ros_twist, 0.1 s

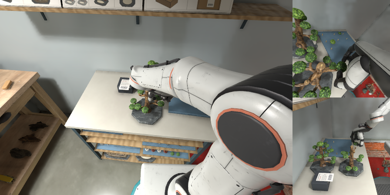R 519 100 197, 10 6 -99, 49 -87 0, 22, tips 24 37 154, 24 96 156, 9 64 89, -14 61 80, -31 59 72. Base. Camera 18 159 786, 65 2 -76, 3 -100 0

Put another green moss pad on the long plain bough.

twist: {linear: {x: 0.002, y: 0.015, z: -0.031}, angular: {x: 0.00, y: 0.00, z: 0.00}}
gripper: {position: 0.007}
thumb: {thumb_x: 0.000, thumb_y: 0.000, thumb_z: 0.000}
index: {index_x: 0.000, index_y: 0.000, index_z: 0.000}
middle: {middle_x: 0.000, middle_y: 0.000, middle_z: 0.000}
ring: {ring_x: 0.000, ring_y: 0.000, ring_z: 0.000}
little: {little_x: 0.000, little_y: 0.000, little_z: 0.000}
cmd_vel: {linear: {x: 0.000, y: 0.000}, angular: {z: 0.00}}
